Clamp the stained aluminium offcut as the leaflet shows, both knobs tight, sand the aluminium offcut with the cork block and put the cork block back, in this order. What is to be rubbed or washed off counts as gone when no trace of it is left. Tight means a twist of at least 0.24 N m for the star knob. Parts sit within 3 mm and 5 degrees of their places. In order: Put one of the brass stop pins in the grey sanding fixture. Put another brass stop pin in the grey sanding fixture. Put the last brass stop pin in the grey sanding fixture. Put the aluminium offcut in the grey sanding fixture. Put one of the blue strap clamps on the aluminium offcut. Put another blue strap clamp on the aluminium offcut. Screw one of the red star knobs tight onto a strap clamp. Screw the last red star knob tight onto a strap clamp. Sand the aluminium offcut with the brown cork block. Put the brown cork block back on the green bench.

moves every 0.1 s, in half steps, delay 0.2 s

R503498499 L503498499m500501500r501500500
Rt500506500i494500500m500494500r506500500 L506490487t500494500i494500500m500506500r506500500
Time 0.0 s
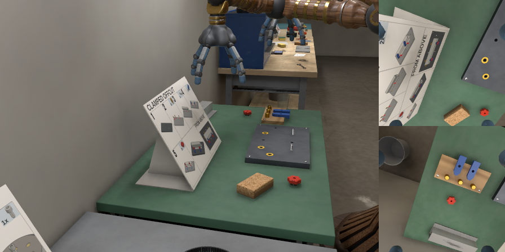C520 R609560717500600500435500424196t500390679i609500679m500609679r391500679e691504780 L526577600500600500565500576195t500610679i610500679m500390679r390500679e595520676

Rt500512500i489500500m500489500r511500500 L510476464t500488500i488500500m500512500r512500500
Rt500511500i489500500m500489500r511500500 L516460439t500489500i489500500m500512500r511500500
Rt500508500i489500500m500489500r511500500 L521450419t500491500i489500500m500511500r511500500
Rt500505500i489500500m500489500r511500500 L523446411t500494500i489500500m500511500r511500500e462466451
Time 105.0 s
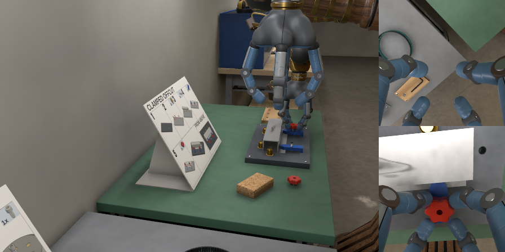C520 R607632620500600500591501541045t500466680i530500678m500530678r470500678e616532720 L550558449500600500528500596060t500540679i540500679m500460679r461500679e558506551

R518504513t500494498m500508501r493500501
R503500525t500498498
R500500535t500502499
R507500539t500504499
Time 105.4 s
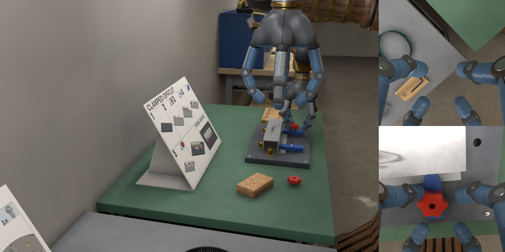C520 R609632624499600500591501541069t500452678i540500679m500540679r459500679e618532722 L550558449500600500528500596060t500540679i540500679m500460679r461500679e558506551

R520500533t500506499
R531500526t500507499
R539500512t500507499
R544498496t500508499
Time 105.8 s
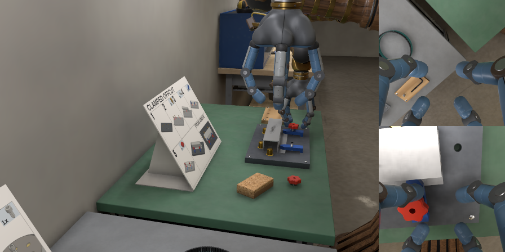C520 R613632630499600500592501540066t500455679i540500679m500541679r459500679e624531728 L550558450500600500528500596060t500540679i540500679m500460679r461500679e558506551

R540498480t500506499
R532500466
R518500459501496498500t500498502i501500500
R508500460t500495503
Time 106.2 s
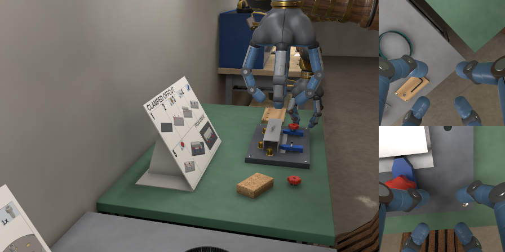C520 R619632627499600500592501540056t500465676i540500679m500541679r459500679e623533727 L550558450500600500528500596060t500540679i540500679m500460679r461500679e558506551

R494502464t500493503
R482502468t500492503
R470500480t500491503
R463500492t500491503
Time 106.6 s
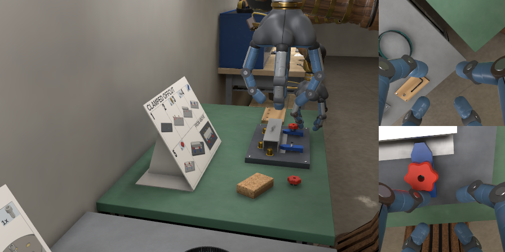C520 R619632619500600500591500541057t500464677i541500679m500541679r459500679e616535719 L550558449500600500528500596060t500540679i540500679m500460679r461500679e558506551

R464500509t500492502
R470500522
R480500530t500498500
R487500534t500501499
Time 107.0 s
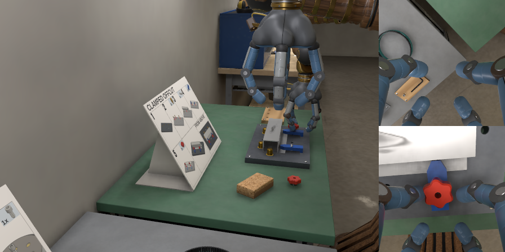C520 R611632619500600500591500542068t500454681i541500679m500541679r459500679e616534719 L550558449500600500528500596060t500540679i540500679m500460679r461500679e558506551

R494500536t500503499
R506498536t500505499
R520498533t500507498
R530500528t500508498e522488522
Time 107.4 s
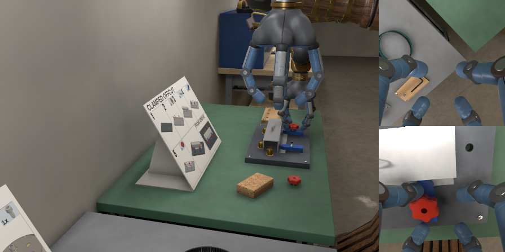C520 R609633626500600500591500542069t500452681i541500679m500541679r459500679e621532725 L550558450500600500528500596060t500540679i540500679m500460679r461500679e558506551

R538500514t500509498e512492512
R543498498t500509497e504506505
R542498481t500507498e491512492
R534500467t500502499e477514479
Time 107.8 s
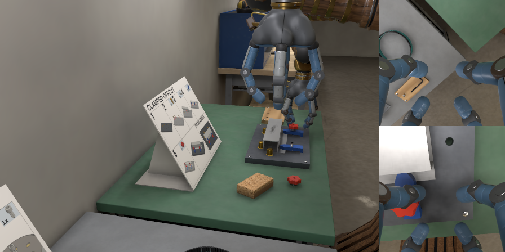C520 R615633630500600500592500540060t500461678i541500679m500541679r459500679e625531729 L550558450500600500528500596060t500540679i540500679m500460679r461500679e558506551

R518500462e471514471
R508500460t500496501e470518465
R496500460t500494502
R484500465t500492503
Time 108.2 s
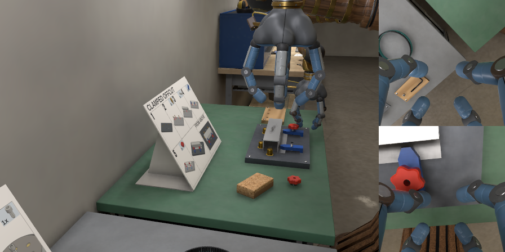C520 R620633622500600500591500541055t500466676i541500679m500541679r459500679e619534723 L550558449500600500528500596060t500540679i540500679m500460679r461500679e558506551

R471500478t500491503
R466500491t500491503
R465500507t500492503
R469502521t500494502
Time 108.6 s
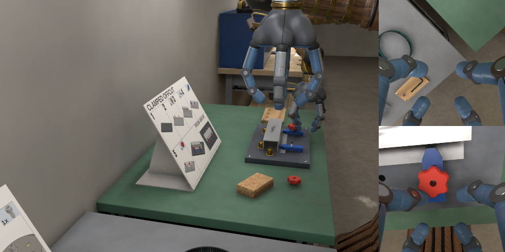C520 R614633617500600500591499542063t500458679i541500679m500541679r459500679e615535718 L550558449500600500528500596060t500540679i540500679m500460679r461500679e558506551

R477500530
R486500531
R495500520t500503500
Rt500505499
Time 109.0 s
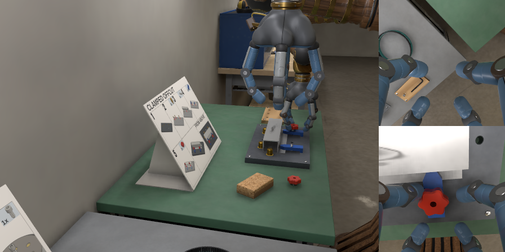C520 R609633622500600500591500542069t500452681i541500679m500541679r459500679e618533722 L550558450500600500528500596060t500540679i540500679m500460679r461500679e558506551

R502498504t500506499
Rt500507498
Rt500508498
Rt500508497
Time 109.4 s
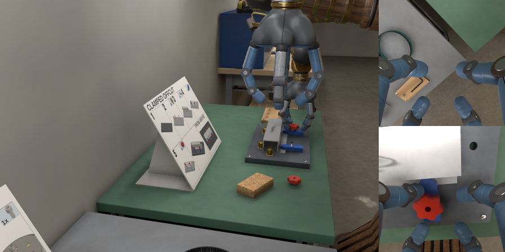C520 R609633623500600500591500542068t500453681i541500679m500541679r459500679e619533722 L550558449500600500528500596060t500540679i540500679m500460679r461500679e558506551

Rt500509497
R506498509
R507498523t500510497
R514498532t500510496
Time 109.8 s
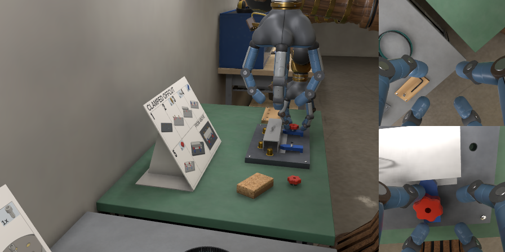C520 R609633624500600500591500541066t500455680i541500679m500541679r459500679e619533723 L550558449500600500528500596060t500540679i540500679m500460679r461500679e558506551

R524498533t500511496
R535498523
R543498507
R540498492
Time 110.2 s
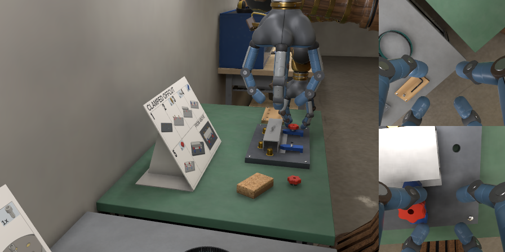C520 R612633630500600500591500541059t500462678i541500679m500541679r459500679e624532728 L550558450500600500528500596060t500540679i540500679m500460679r461500679e558506551

R536500479t500501500
R528500470t500498501
R517500464t500495502
R507500462t500493502
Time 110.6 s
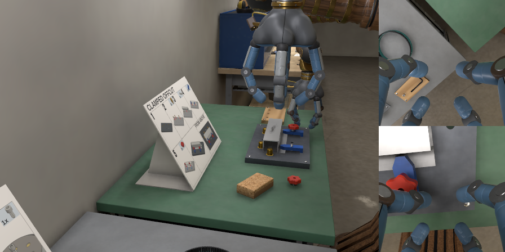C520 R620633626500600500591500541054t500467676i541500679m500541679r459500679e623534726 L550558450500600500528500596060t500540679i540500679m500460679r461500679e558506551

R493500461t500492503
R480500467t500491503
R469502481t500491503
R463502496t500490503
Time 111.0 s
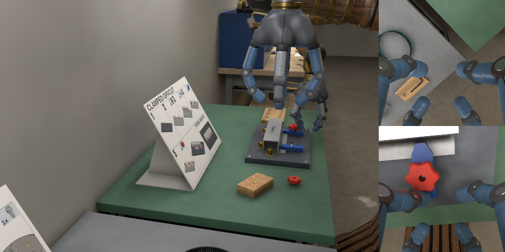C520 R618633619500600500591500541057t500464677i541500679m500541679r459500679e616537719 L550558450500600500528500596060t500540679i540500679m500460679r461500679e558506551

R465500512
R472500523t500495502
R480498530
R489498533t500501500
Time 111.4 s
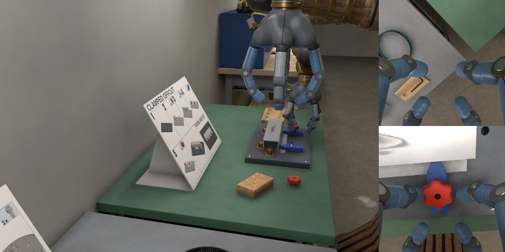C520 R611633619500600500591500542068t500453680i541500679m500541679r459500679e616535720 L550558449500600500528500596060t500540679i540500679m500460679r461500679e558506551

R497500536t500504499
R506500536t500505499
R519500535t500507498
R531498526t500508498e522490522
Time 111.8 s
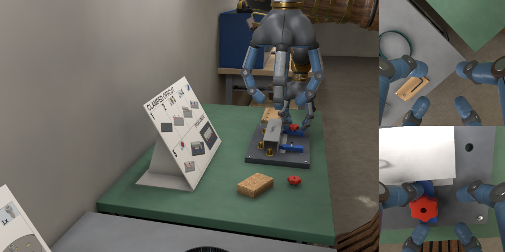C520 R610633627500600500591500541069t500453681i541500679m500541679r459500679e622533725 L550558450500600500528500596060t500540679i540500679m500460679r461500679e558506551

R540498510t500508498e512496514
R543498495t500508497e501508498
R541498478t500507497e488512488
R531500465t500502499e475512476
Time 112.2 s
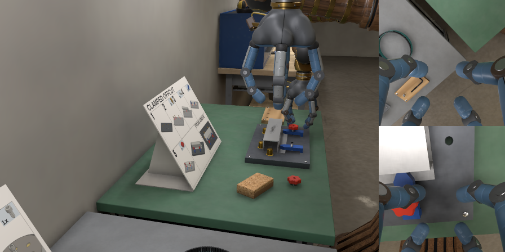C520 R617633630500600500592500540058t500463677i541500679m500541679r459500679e625533729 L550558450500600500528500596060t500540679i540500679m500460679r461500679e558506551

R519500460t500498501e471516471
R507500462t500496502e470514468
R495502462t500494503
R482502468t500492503
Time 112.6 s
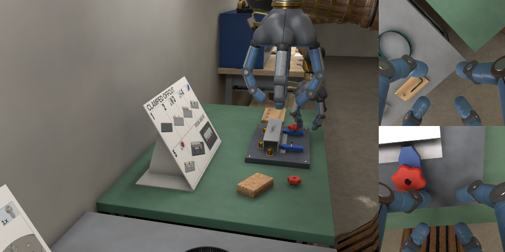C520 R620633623500600500591500541055t500466676i541500679m500541679r459500679e620536723 L550558449500600500528500596060t500540679i540500679m500460679r461500679e558506551

R468500479t500491503
R463500492t500491503
R464500509t500492502
R470500522
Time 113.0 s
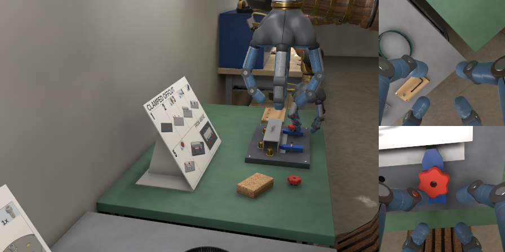C520 R614633618501600500591499542063t500458679i541500679m500541679r459500679e615537718 L550558449500600500528500596060t500540679i540500679m500460679r461500679e558506551

R480500530
R483498527t500501500
R483496513t500503500
R486494496t500505499
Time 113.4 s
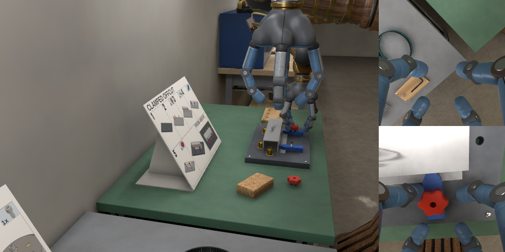C520 R608633623500600500591500542068t500453680i541500679m500541679r459500679e618534722 L550558450500600500528500596060t500540679i540500679m500460679r461500679e558506551

R496494479t500504499
R503496476t500504499
hold
hold
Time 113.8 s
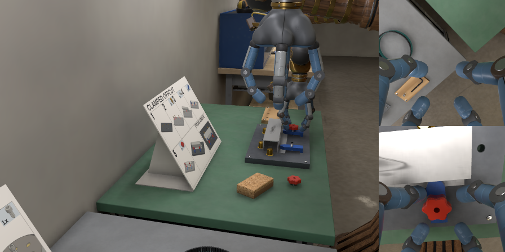C520 R607633619500600500591500541063t500458679i541500679m500541679r459500679e616535719 L550558450500600500528500596060t500540679i540500679m500460679r461500679e558506551

hold
hold
hold
hold
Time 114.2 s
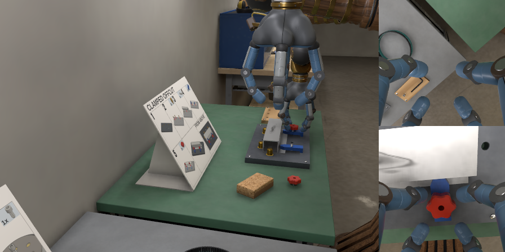C520 R607633619500600500591500541062t500459679i541500679m500541679r459500679e615535719 L550558450500600500528500596060t500540679i540500679m500460679r461500679e558506551

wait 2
R501498503t500503500i498500500m500497500r503500500
R497498505t500505500i495500500m500494500r506500500
R495500504t500505500
R493500503499500502500t500505500i495500500m500494500r506500500
R493500503t500505500i495500500m500494500r506500500
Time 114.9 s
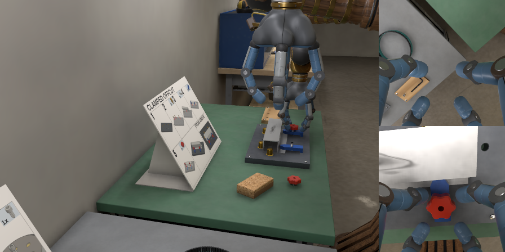C520 R607632619500600500591500541055t500463679i538500679m500537679r463500679e616534719 L550558450500600500528500596060t500540679i540500679m500460679r461500679e558506551

R495498504t500505500i495500500m500494500r506500500
Rt500505500i495500500m500494500r506500500
Rt500505500i495500500m500494500r506500500
Rt500505500i495500500m500494500r506500500
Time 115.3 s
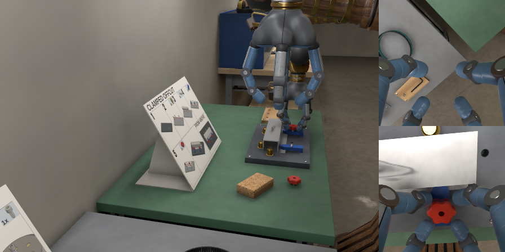C520 R605632620500600500591500541040t500470679i532500679m500529679r470500679e616534719 L550558450500600500528500596060t500540679i540500679m500460679r461500679e558506551

Rt500501500i494500500m500493500r501500500
Rt500500499i494500500m500498499r501500499
R502500501500506500500t500503499i499500499m499496498r504500498
R502500501500528500500t500515493i484501491m499481489r520500490
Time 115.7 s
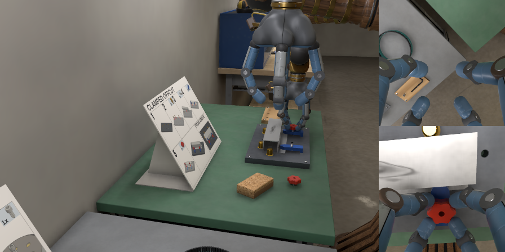C520 R605632620500600500591500541036t500471680i527499680m501526681r472500680e616534719 L550558449500600500528500596060t500540679i540500679m500460679r461500679e558506551

R502500501500552500500t500523488i472500483m499468481r532500482
R502500501500562500500t500525486i468500480m499464477r535500478
R502498501500564500500t500527484i465500477m499461474r538500475
R503498502502564501500t500529483i462499474m498458471r541500472
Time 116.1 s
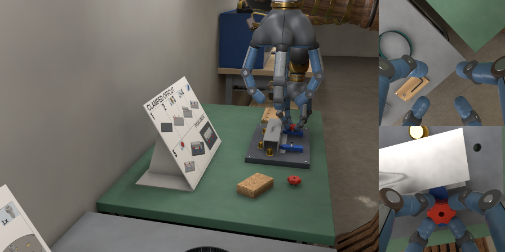C520 R605633620500600500599500516032t500474679i525500678m501525679r475500679e618539720 L550558449500600500528500596060t500540679i540500679m500460679r461500679e558506551

R503498502502564501500t500530481i460499472m498456468r542500470e508526502
R503498502500566500500
R503498502500564500500m497456469
R503498502500552500500
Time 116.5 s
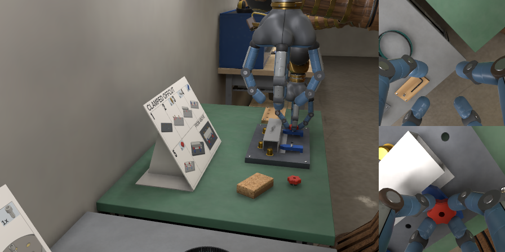C520 R605633620500600500595500468031t500474679i525500678m502525679r475500679e620546721 L550558449500600500528500596060t500540679i540500679m500460679r461500679e558506551

R503498502502542501500
R503498502502538501500
R503498502500538500500
R503498502500538500500
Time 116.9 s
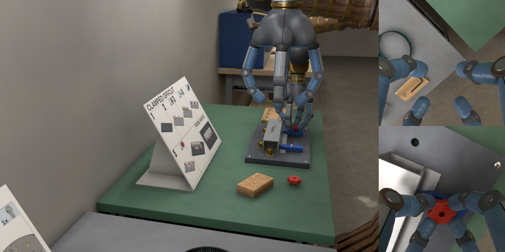C520 R605633619500600500576501435031t500474679i525500678m502525679r475500679e622552721 L550558450500600500528500596060t500540679i540500679m500460679r461500679e558506551

R503498502500538500500e506514501
R503498502500540500500m494456469r541499471
R505498503500540500500
R505498503500540500500
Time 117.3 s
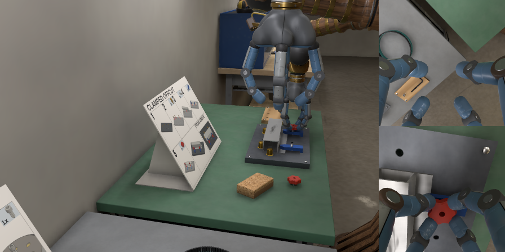C520 R605633619500600500555500416031t500474679i525499678m504525679r476502678e623556721 L550558450500600500528500596060t500540679i540500679m500460679r461500679e558506551

R505498503500540500500i459502471m492456469r540497471
R505498503500540500500
R505498503500536500500m490456469r540496472
R508498502500524500500i458504471m487456468r538493472
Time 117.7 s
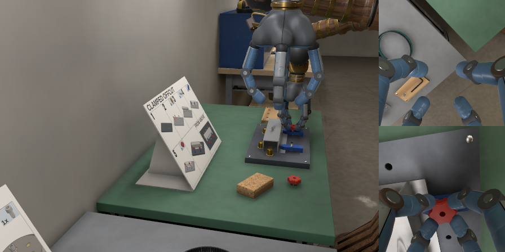C520 R604633619500600500526500403031t500474679i526497678m507525679r478504678e626560721 L550558449500600500528500596060t500540679i540500679m500460679r461500679e558506551

Rt501530481i458506471m484456469r538490473
R508498502501508498500
Rt501531481i459508471m483456468r538488472
R506498501
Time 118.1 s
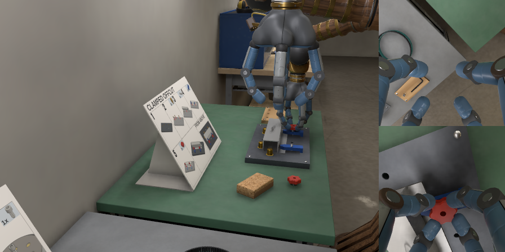C520 R604633620499600501518501402032t500474679i526496678m508525679r478506678e626562721 L550558450500600500528500596060t500540679i540500679m500460679r461500679e558506551

Rt501524486i468507480m489462475r532494478
R506496501t500509496i489503495m496487494r511496494
Rt500499500i501500500m500501500r499500500
R509496501t500499500m500501500
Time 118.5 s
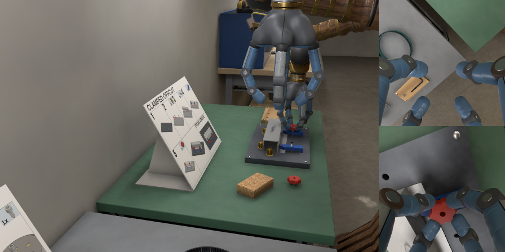C520 R605633620499600501517501401033t500473679i525496678m508525679r477507679e626562721 L550558450500600500528500596060t500540679i540500679m500460679r461500679e558506551

R510496499t500498499i502500500m500501499r499499499
R510498499t500498499i503500500m500502499
R510496499t500495499i506501500m499507500r497499498
R507476500t500493500i508502500m496510500r493497497
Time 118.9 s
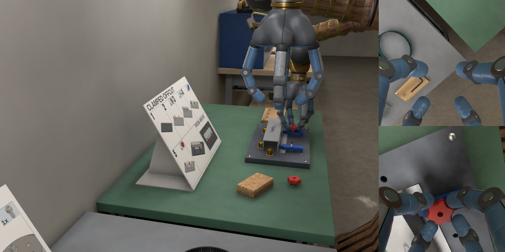C520 R606632619500600501515501401038t500470679i528496678m508527679r470505680e626562721 L550558450500600500528500596060t500540679i540500679m500460679r461500679e558506551

R504454498t500498500i503503500m495504500r497495497
R497444482500494500500t500497500i505502500m495505500r494495499
R492450463500484500500i504502501m496503500r497497501e455470466
R485468435500474500500e439474442
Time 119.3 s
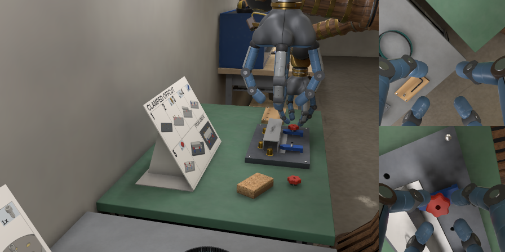C520 R606623617500600501518501402051t500465678i534499678m502535679r464500678e623559719 L550558450500600500528500596060t500540679i540500679m500460679r461500679e558506551

R480486413500468500500e431482421
R477496402500464500500
R478500400498464499500
R480502402498464499500
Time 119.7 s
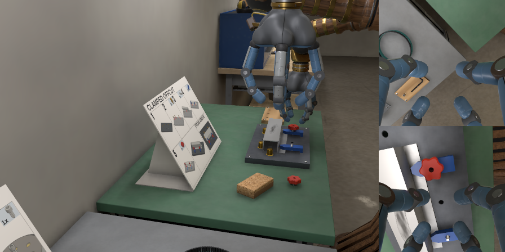C520 R601620600500600501539501408054t500463678i537500679m501537679r463500679e608554703 L550558449500600500528500596060t500540679i540500679m500460679r461500679e558506551

R479504403499464502500
R479506403499462502500e460488408
R479506403497462501500e466488409
R477508402496464502500e472492406
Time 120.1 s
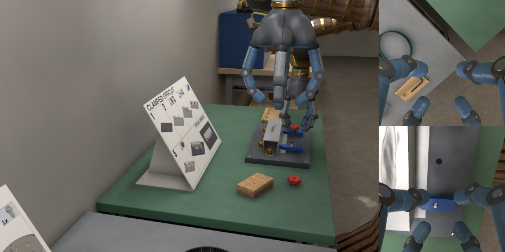C520 R596621579501600502563501422054t500463678i537500679m501537679r463500679e598552681 L550558450500600500528500596060t500540679i540500679m500460679r461500679e558506551

R477512402498464503500e478496405
R477514402499464502500e482496405
R479516403497464501500e487494408
R478516405496462502500
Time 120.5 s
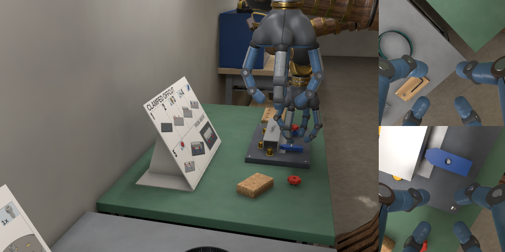C520 R590624554501600502584500445054t500463678i537500679m501537679r463500679e592551660 L550558449500600500528500596060t500540679i540500679m500460679r461500679e558506552

R476518404498462503500
R476518404498464503500
R479518408496466502500
R484514425496472502500e508496425
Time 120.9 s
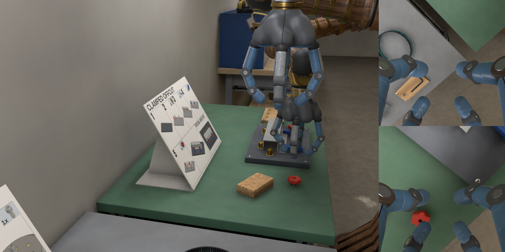C520 R585628535501600501595500468054t500463678i537500679m501537679r463500679e591550638 L550558449500600500528500596060t500540679i540500679m500460679r461500679e558506552

R489508449498480503500
R492502474498490503500
hold
hold
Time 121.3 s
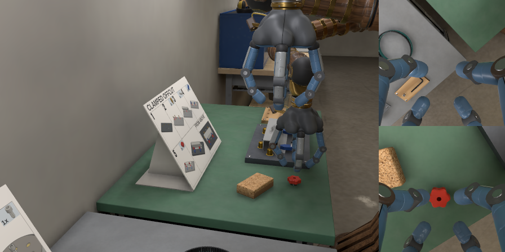C520 R582630522500600501599500483054t500463678i537500679m501537679r463500679e592549625 L550558449500600500528500596060t500540679i540500679m500460679r461500679e558506552

hold
R502518504
R502536501498498499500
R502542501
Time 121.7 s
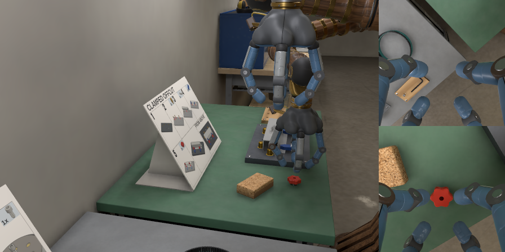C520 R582631523499600500599501483054t500463678i537500679m501537679r463500679e593550626 L550558450500600500528500596060t500540679i540500679m500460679r461500679e558506552

R501538503t500502500i497500500m499498500r502500500
R502536504t500504500i495500500m499495500r504500500
R503528502i494500499r504500500
R503514499t500504500i494500499m500495500r504500500e502504492
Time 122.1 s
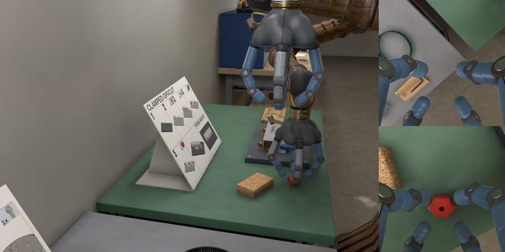C520 R582640523500600500599500484050t500465678i534500679m500535679r465500679e594555626 L550558449500600500528500596060t500540679i540500679m500460679r461500679e558506552

R502504501t500504500i495500500m500495500r505500500
Rt500504500i496500500m500495500
Rt500504500i496500500m500495500r505500500
Rt500504500i495500500m500495500r505500500
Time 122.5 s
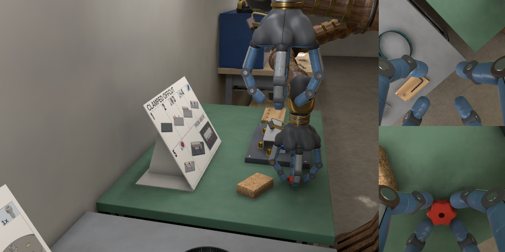C520 R582643523500600500599500484038t500471678i528500679m500528679r470500679e594556625 L550558449500600500528500596060t500540679i540500679m500460679r461500679e558506552

Rt500504500m500495500r505500500
Rt500502499i496500498m500496498r504500498
Rt500506496i490500494m500489494r510500494
Rt500510494i484500491m500483490r517500491
Rt500511494i483500491m500483491r517501491
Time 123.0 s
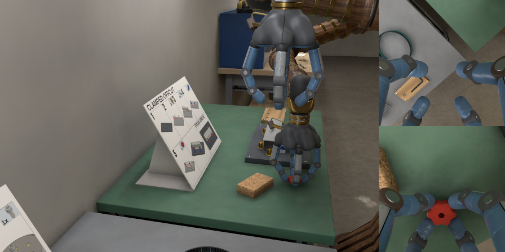C520 R582643523500600499599500484035t500473679i526500679m500527679r472500679e594556625 L550558450500600500528500596060t500540679i540500679m500460679r461500679e558506552

R503494502i484500492
R503478502t500510495
R504460509502498501500r516501492
R508454526502492501500
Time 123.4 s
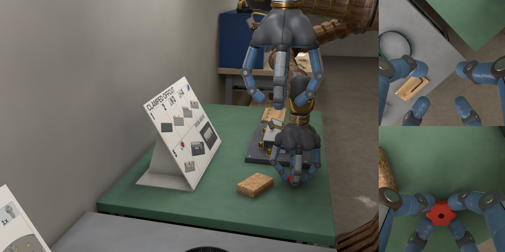C520 R582641523500600500599500484032t500474678i525500678m500525678r473499678e594555626 L550558449500600500528500596060t500540679i540500679m500460679r461500679e558506552

R512458547500486500500
R515464572501480498500e486480569
R520468591501474498500e487476588
R521470601501470498500
